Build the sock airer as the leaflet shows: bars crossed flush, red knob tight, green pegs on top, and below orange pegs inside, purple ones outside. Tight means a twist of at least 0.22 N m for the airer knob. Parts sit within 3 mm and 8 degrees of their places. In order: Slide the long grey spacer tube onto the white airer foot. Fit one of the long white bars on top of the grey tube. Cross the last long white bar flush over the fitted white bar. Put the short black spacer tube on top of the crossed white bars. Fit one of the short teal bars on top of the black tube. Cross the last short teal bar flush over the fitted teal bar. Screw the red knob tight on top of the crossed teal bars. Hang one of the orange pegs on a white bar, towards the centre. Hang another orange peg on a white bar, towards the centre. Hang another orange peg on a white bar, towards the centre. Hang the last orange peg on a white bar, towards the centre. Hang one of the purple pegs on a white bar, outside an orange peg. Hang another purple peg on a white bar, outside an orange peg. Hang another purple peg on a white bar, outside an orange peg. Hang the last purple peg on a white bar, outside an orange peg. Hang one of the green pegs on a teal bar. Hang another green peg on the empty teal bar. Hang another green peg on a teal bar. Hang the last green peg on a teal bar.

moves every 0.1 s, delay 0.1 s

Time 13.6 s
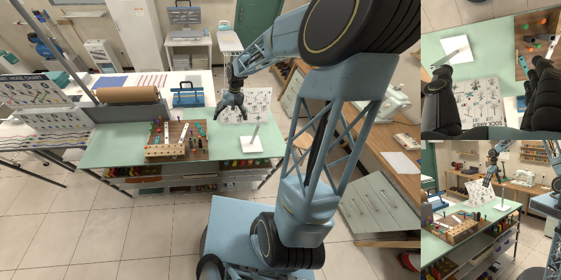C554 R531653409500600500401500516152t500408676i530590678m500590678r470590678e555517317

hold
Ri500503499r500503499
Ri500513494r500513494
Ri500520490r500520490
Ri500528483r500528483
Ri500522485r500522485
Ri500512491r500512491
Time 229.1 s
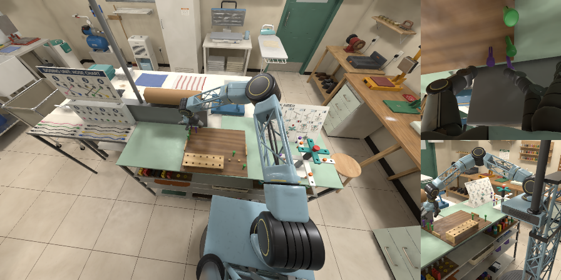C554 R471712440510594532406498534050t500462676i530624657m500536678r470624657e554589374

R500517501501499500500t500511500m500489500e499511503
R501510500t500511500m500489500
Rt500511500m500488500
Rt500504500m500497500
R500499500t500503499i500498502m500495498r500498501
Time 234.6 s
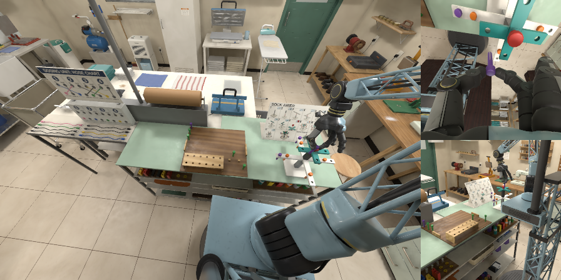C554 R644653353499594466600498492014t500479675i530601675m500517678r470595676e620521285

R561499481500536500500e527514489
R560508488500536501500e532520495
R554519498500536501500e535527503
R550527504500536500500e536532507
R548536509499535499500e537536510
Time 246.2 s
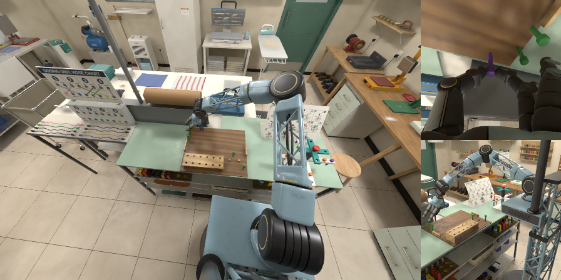C554 R486705434492593535402498482014t500479675i530603673m500517677r470600675e582580369

R557485461e548467472
R557486461e546468469
R556486461i500498501e544469466
R556487460499499500500e543470462
R556486461e542470459
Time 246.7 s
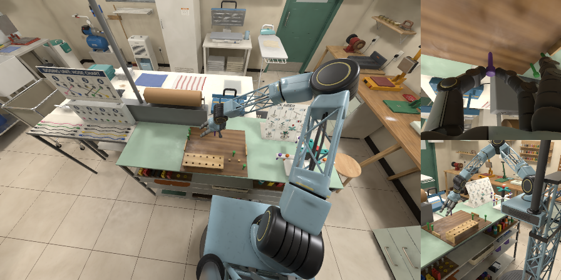C554 R515697414491593535402498482014t500479675i530601674m500517677r470600675e605563352

R557486461i500498501e539471456
R556486461e537471452
R556486461e534472449
R554486463e530473447
R552487464e525474446
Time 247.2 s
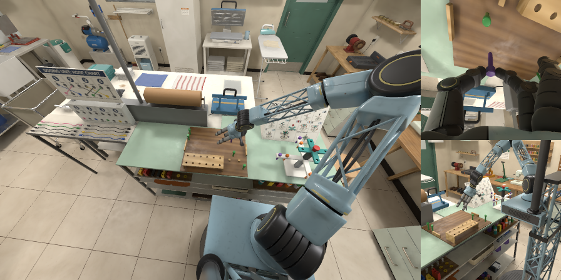C554 R544690394491593535402498481014t500479675i530600675m500517677r470600675e624548326

R550488466499499499500e521475445
R548488467e516475445
R547489468e512477446
R545489469e509478447
R544490470e506480448
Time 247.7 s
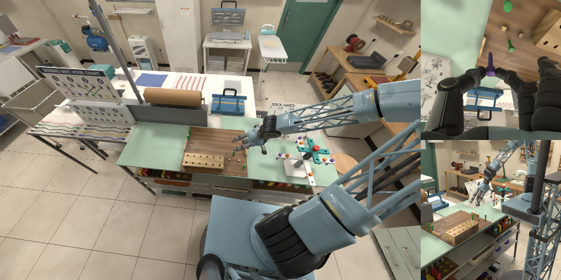C554 R569684377492594534402498480014t500479675i530600675m500517677r470600675e633536298

R543492470e504483449
R542494471
R542495471e491481455
R544497470500499500500e478475461
R545498468e478477464
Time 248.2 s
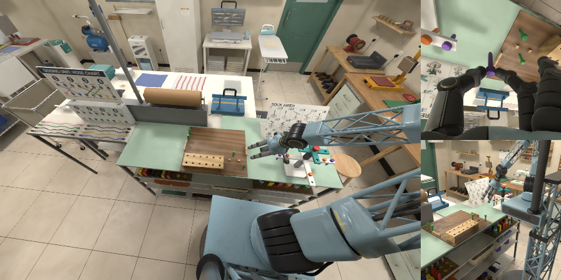C554 R591680361491594534402498480014t500479675i530600675m500517677r470600675e629525273

R545498469e490487463
R545499470e502498460
R544500470e507505459
R543501470e509506458
R543501470e508507458
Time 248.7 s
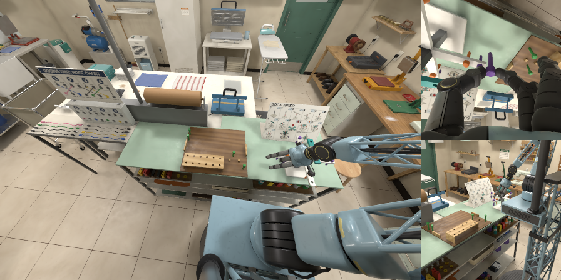C554 R614680345491594534402498479014t500479675i530600675m500517677r470600675e630524251

R546501469e505508458
R549500466e502508457
R551500464e500508459
R550500465e502511459
R543501470500499499500e504515461
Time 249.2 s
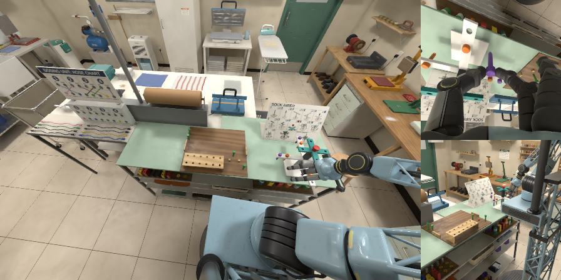C554 R640680328491594534402498479014t500479675i530600675m500517677r470600675e633530228

R532500477e504513470
R520500486e502508483
R509500495e500502495
Re499500501
R500500500
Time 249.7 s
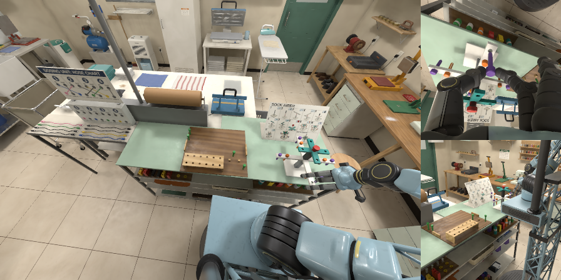C554 R649680321491594534402498478014t500479675i530600675m500517677r470600675e634534218

hold
R499502501e501498506
R499509504499500501500e504496518
R499515505e507497524
R500516504e508501520
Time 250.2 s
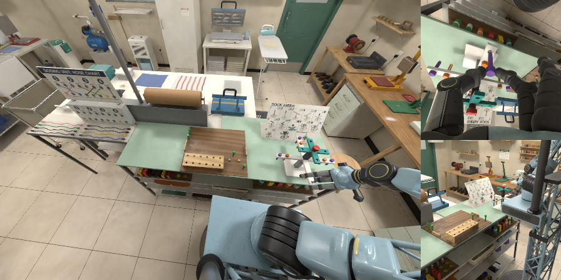C554 R649684322490594533402497478014t500479675i530600675m500517677r470600675e636533224

R500517501e510504515
R500524499e514508517
R500528500e516510520
R500526500e514509520
R500518499e510505516
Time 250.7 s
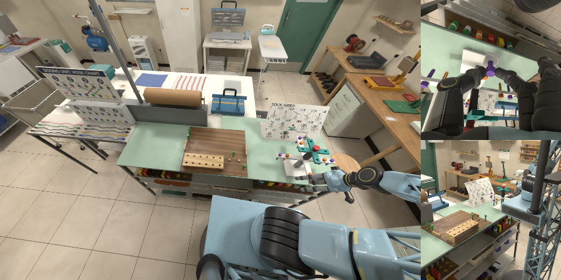C554 R649696322490594533402497478014t500479675i530600675m500517677r470600675e643538232

R499509499e505502510
Re500499505
hold
R500501500
R500500500t500506498i500499500m500491497
